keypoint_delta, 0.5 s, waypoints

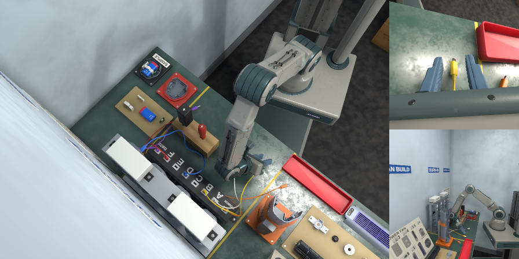R 204 1310 348, 69 66 31, 68 -44 -59, 32. Camera 1351, -5 94 34, 100 5 0

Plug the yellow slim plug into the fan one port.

R534493466439490557447536551
